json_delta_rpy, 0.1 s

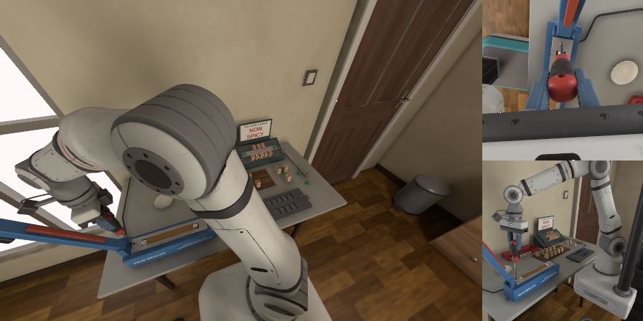R 354 420 263, 0 1 -100, 97 26 0, 31. Base. Camera 3 123 724, 70 -24 -67, -33 -94 0

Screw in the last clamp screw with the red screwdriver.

{"arm": {"position": {"x": -1.0, "y": 0.6, "z": -0.3}, "rotation": {"roll": -0.1, "pitch": 0.0, "yaw": 12.9}, "grip": 0.00}}
